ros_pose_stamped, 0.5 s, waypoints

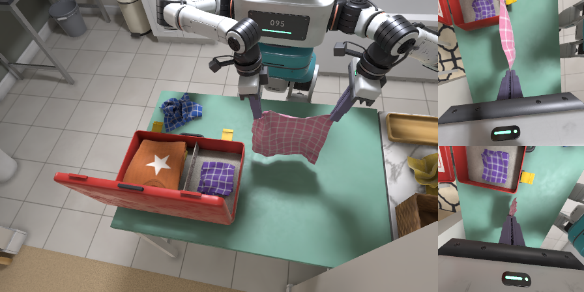R 484 11 262, 6 16 -98, -99 -14 -9, 2. L 458 228 280, 9 -19 -98, -99 -10 -7, 2. Base. Camera 979 109 932, -46 -23 -86, -29 95 -9
right_pose: {position: {x: 0.4842, y: 0.0109, z: 0.2616}, orientation: {x: -0.755, y: 0.650, z: 0.029, w: 0.084}}
right_gripper: {position: 0.0021}
left_pose: {position: {x: 0.4577, y: 0.2285, z: 0.2803}, orientation: {x: 0.736, y: -0.669, z: 0.097, w: 0.038}}
left_gripper: {position: 0.0017}
base: {forward: 0.0000, left: 0.0000, turn_left: 0.000}

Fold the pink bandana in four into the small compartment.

right_pose: {position: {x: 0.4886, y: 0.0069, z: 0.2532}, orientation: {x: -0.745, y: 0.662, z: 0.021, w: 0.079}}
right_gripper: {position: 0.0035}
left_pose: {position: {x: 0.4642, y: 0.2289, z: 0.2803}, orientation: {x: 0.740, y: -0.668, z: 0.084, w: 0.014}}
left_gripper: {position: 0.0000}
base: {forward: 0.0002, left: -0.0001, turn_left: 0.000}
